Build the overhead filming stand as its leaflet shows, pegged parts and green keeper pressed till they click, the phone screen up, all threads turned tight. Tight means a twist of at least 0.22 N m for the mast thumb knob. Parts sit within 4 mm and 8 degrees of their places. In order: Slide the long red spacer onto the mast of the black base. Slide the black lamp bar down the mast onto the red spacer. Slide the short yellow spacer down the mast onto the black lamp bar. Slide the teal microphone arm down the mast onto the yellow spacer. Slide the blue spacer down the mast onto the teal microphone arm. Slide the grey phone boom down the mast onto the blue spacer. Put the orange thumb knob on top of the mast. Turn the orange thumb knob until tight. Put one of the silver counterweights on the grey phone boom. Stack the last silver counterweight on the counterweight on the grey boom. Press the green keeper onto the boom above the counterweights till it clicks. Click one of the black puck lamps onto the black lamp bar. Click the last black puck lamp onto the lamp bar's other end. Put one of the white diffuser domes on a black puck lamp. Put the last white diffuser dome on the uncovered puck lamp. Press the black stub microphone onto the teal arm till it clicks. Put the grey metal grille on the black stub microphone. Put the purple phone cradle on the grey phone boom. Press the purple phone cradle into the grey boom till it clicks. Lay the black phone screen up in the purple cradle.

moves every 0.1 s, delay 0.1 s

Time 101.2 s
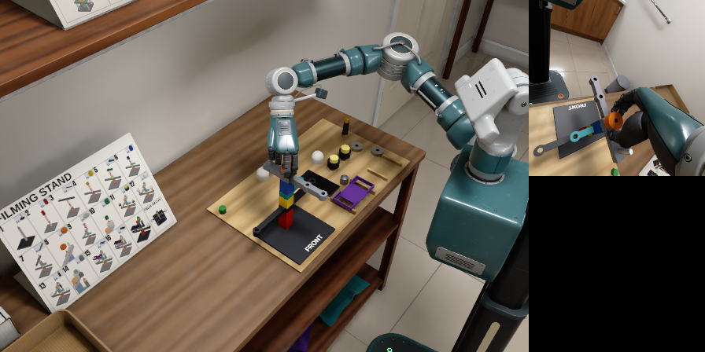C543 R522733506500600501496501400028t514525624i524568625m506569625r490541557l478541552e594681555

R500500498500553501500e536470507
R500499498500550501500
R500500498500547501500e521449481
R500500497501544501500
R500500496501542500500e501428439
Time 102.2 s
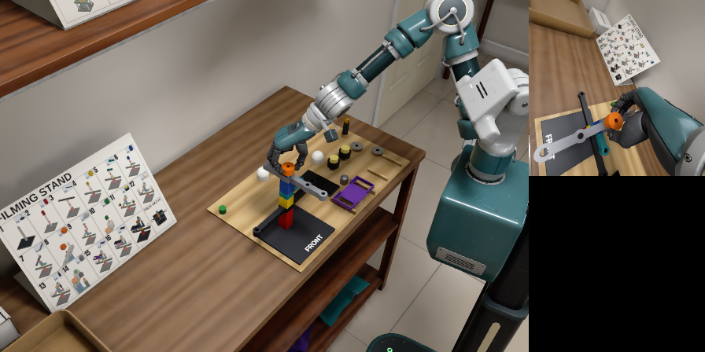C543 R522733506500600499400500499028t514525624i524568625m506568625r490543556l478542551e610637530

R500500498502532500500e490496482
R500500498501541500500e484503491
R500500498501547500500e476511498
R499499498501551500500e467519502
R499499498501554500500e461528505
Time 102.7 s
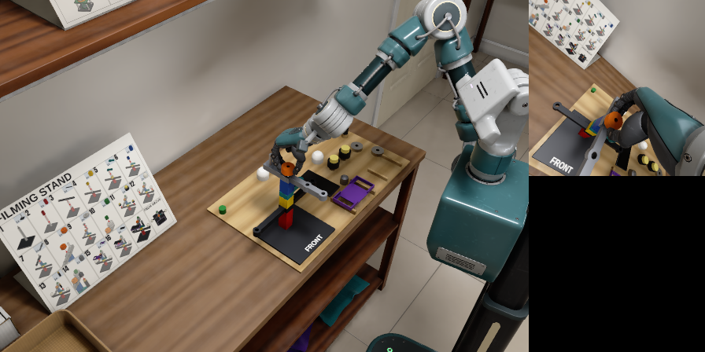C543 R522733506500600499418500558028t515526624i524568625m506569625r490543556l478542551e603637523

R500499498501555500500e458536507
R500499498501555500500e458543508
R500499498501555499500t504519495i498490497e462538499
R500499498501555499500
R500499498501554499500t504518495e475515478
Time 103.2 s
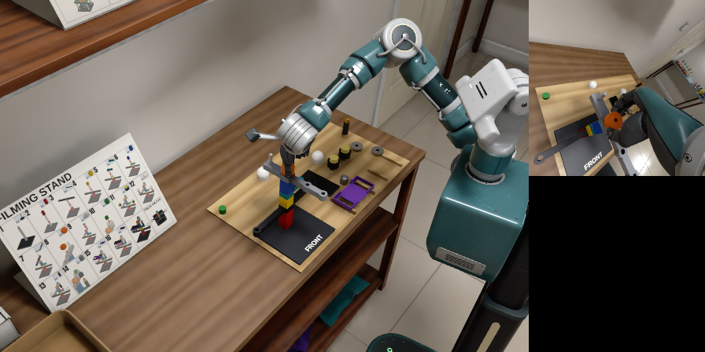C543 R522733506499600500507501600028t515526624i524568625m506569625r490543556l478542551e583655525

R500499498501549500500t502509498i499495499m500496499
R500499498500540500500t499500500i501500500m500500501
R501499499500534499500t499499500i500501500m500501500e490511493
R501499499500528499500t499498500i500501500m500501500e494498482
R501499498500515500500t501498500i500502500m500502499
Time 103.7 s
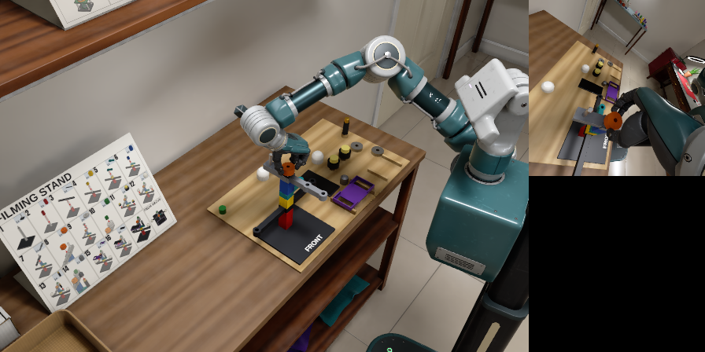C543 R522733506500600500582500557031t514523625i524570625m506570625r490543556l478542551e574661518

Rt501497500i500503500m500504500
R501500500500500500500t500492500i500508500m500507500r500499502l500499501
R500500500t500493500r500498506l501498505
Ri500504500r500498504l500499504
Rr500497504l500499503
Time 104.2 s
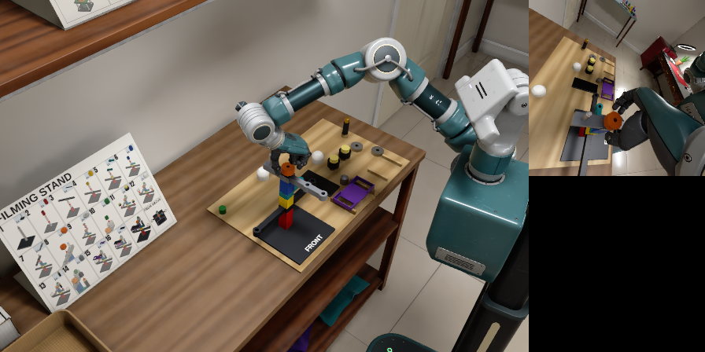C543 R522733506500600500587500550045t515517625i524577625m506576625r490542558l478541552e574660515

Rr500498504l500499505
hold
R501500499500496500500
R501500499500478500500r500500502e503501510
R501498500500457500500r500501501
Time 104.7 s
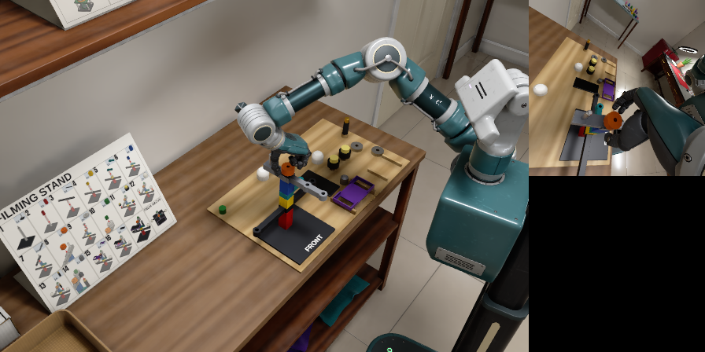C543 R522733506500600500585500552047t515515625i524578625m506578625r490539564l478539559e574660515

R501498500500447500500r500501501e515492518
R501497499500446500500r500501501
R501497499500446500500
R500497499500446500500
R500497499500446500500e529494531
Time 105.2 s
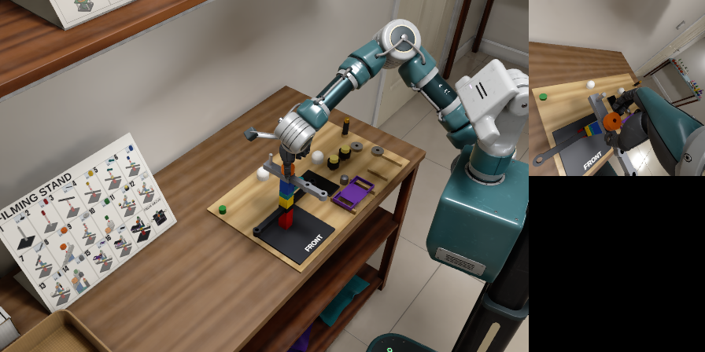C543 R522732506500600500500500600047t515515625i524578625m506578625r490540566l478539559e583655525

R501498499500446500500
R501498498500446501500e534505539
R500498499500446501500
R500498499500446500500e535519541
R501499499500447500500
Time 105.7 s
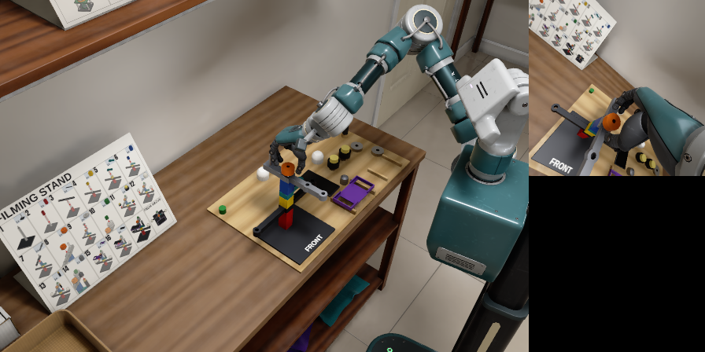C543 R522731506500600501414500551047t515515625i524578625m506578625r490540566l478539559e600656545

R500500499500452500500
R500501500499457500500e519525523
R499500499499460500500
R500499499500461500500e504539520
R500500499500461500500e495553519
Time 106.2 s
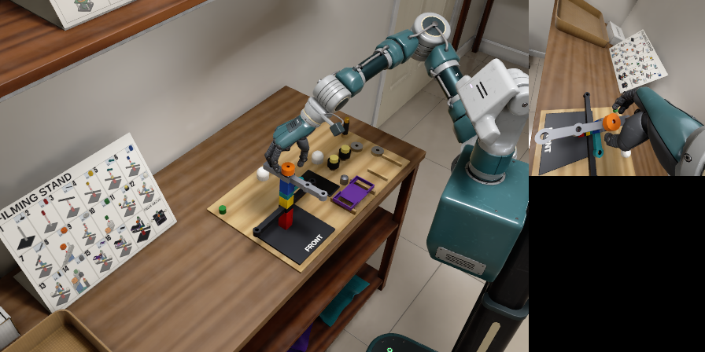C543 R522731506499600501405500469047t515515625i524578625m506578625r490540566l478539559e612669560

R500501500500458500500e488559514
R500501500500454500500e479553504
R501501500500450500500
R501501498501447500500
R500501498501446500500
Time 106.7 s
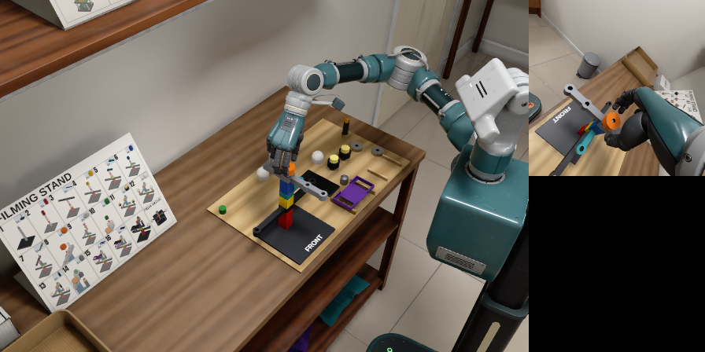C543 R522731507500600500460500408047t515515625i524578625m506578625r490540566l478539559e604695564

R500502498500445500500e457506473
R501503498500445500500e460497470
R501502498501445500500
R500501498502446500500e463490463
R500502498502449500500e471477465
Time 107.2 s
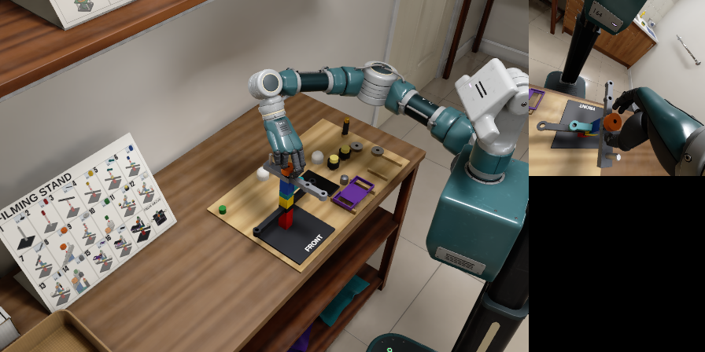C543 R523733506499600499558499418047t515515625i524578625m506578625r490540566l478539559e583698550

R500501499502451500500t500503500i500497500m500497500e480459465
R501500499501451500500t500509500i500492500m500492500e485447461
R501500499501452500500t500512500i500488500m500488500e490451461
R500500500501468500500t500511500i500489500m500490500e494473474
R500500500500487500500t500503499i499499499m500500499
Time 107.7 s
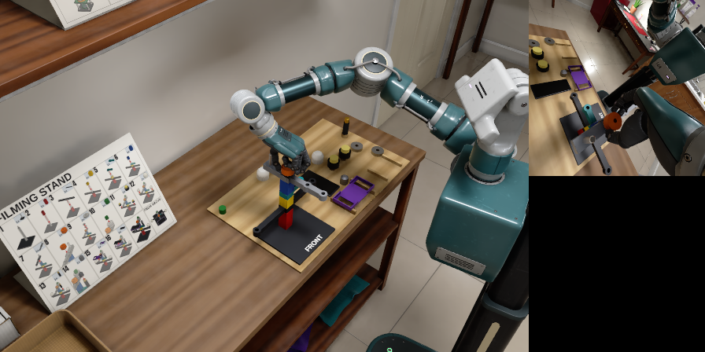C543 R523733506500600500599500488034t515522625i524571625m506571625r490540566l478539559e572677531

Rt500509497i499498498m500499498r500500498l501501498
Rt501517495i498494498m500495497r500500497
Rt501518495l501501497
Rt502518496i499491499m500492498r500500497
R502499499501501500500i499490498m500491498r500500497l500500498
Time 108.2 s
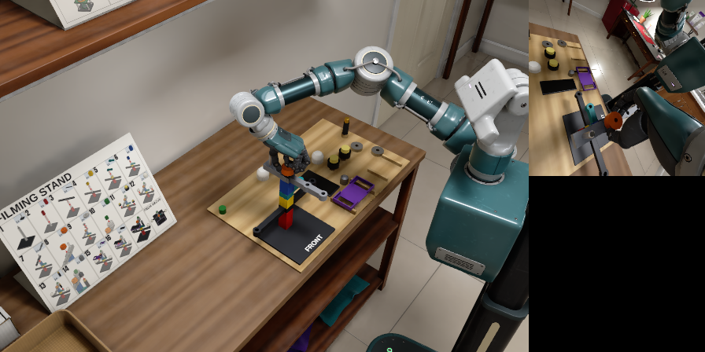C543 R522734506500600499600500499029t515525624i523569625m506568624r490540563l479540557e572675529

R502499499501518501500l500500498
R501500499500540501500t502519495r500500497l500500498e508503515
R501500499499552500500l500501498
R501500499500555500500e521508533
R501500499500555500500i499492498r500501497l500501498e529516542
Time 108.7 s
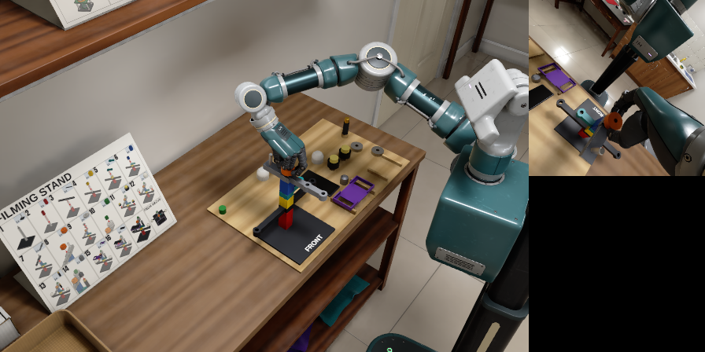C543 R522734506499600500582501443028t514524624i523568625m506567625r490540559l479541554e576676535

R501500499500555501500e533523545
R501500499500555501500
R501499499500555501500t504519495r499501499l500501498
R501499499500555501500
R501500499500555501500e542479517
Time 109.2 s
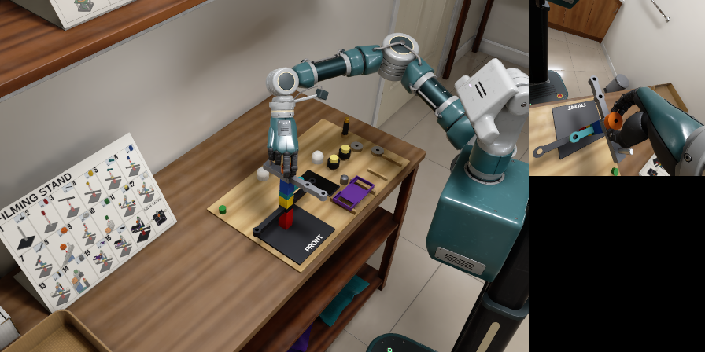C543 R522734506500600501494501400028t514525624i523568625m506568625r490541557l478542551e594681555

R501500498500553501500r500502499
R501499498500550501500e528459494
R501499498500547501500
R501500497500544501500e509436461
R501500496500541500500
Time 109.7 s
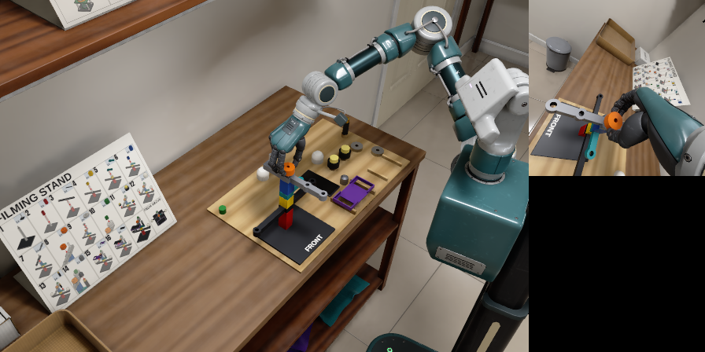C543 R522734506500600500416500446028t514525624i523568625m506568625r490543556l478542550e611663556

R501500497501535500500
R501500498501528500500e495463449
R501499498501524500500e496484472
R501499499501523500500t506519495e495490479
R501500498501524500500e492491479
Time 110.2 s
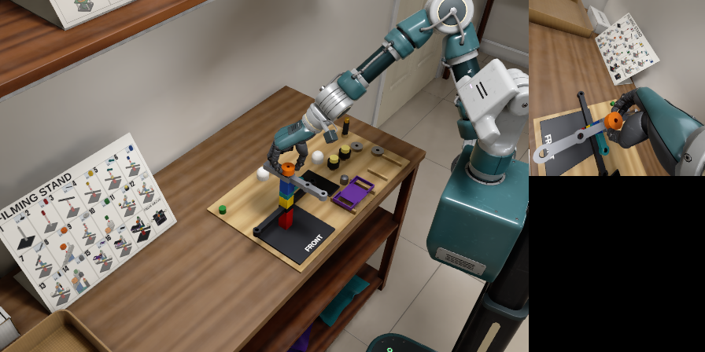C543 R522733506500600500400500501028t514525624i523568625m506568625r490543556l478542550e610637530

R501500497501533500500e489497485
R500500497501541500500e483505493
R500500497501547500500e475513499
R500499497501552500500e467521503
R499499497501554500500e461529506
